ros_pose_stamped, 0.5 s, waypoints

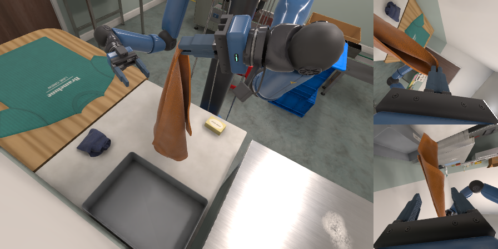R 526 -143 329, 32 92 -22, -95 33 2, 74. L 609 82 584, 10 -95 -31, 34 -26 90, 3. Base. Camera 932 242 800, -56 -22 -80, -50 86 11
right_pose: {position: {x: 0.5258, y: -0.1433, z: 0.3288}, orientation: {x: -0.448, y: 0.638, z: 0.369, w: 0.506}}
right_gripper: {position: 0.0744}
left_pose: {position: {x: 0.6088, y: 0.0821, z: 0.5837}, orientation: {x: 0.791, y: 0.170, z: -0.060, w: 0.584}}
left_gripper: {position: 0.0027}
base: {forward: 0.0000, left: 0.0000, turn_left: 0.000}

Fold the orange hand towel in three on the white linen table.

right_pose: {position: {x: 0.5242, y: -0.1416, z: 0.3306}, orientation: {x: -0.457, y: 0.630, z: 0.368, w: 0.509}}
right_gripper: {position: 0.0705}
left_pose: {position: {x: 0.6087, y: 0.0796, z: 0.5834}, orientation: {x: 0.793, y: 0.161, z: -0.066, w: 0.584}}
left_gripper: {position: 0.0012}
